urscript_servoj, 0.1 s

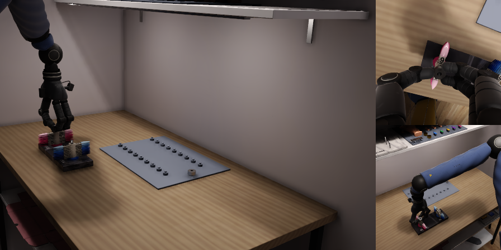R joints -22 133 18 117 -61 29 -107, 630 -473 80, 0 0 -100, -39 -92 0, 12, tips 0 -19 158, 15 16 159, -15 16 159. Torso joints 415. Base. Camera -592 -1293 534, 92 26 -29, 28 -96 3
servoj([-0.3846, 2.3203, 0.3103, 2.0410, -1.0680, 0.5130, -1.8655])
rq_move(234)
set_thumb([0.000, -0.019, 0.158])
set_index([0.015, 0.016, 0.159])
set_middle([-0.015, 0.016, 0.159])
set_torso([0.415])
set_base([0.000, 0.000, 0.0000])

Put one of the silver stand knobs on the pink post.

servoj([-0.3983, 2.2958, 0.3406, 2.0382, -1.1021, 0.5025, -1.4300])
rq_move(255)
set_thumb([0.000, -0.015, 0.156])
set_index([0.015, 0.011, 0.157])
set_middle([-0.015, 0.013, 0.158])
set_base([0.000, 0.000, 0.0003])
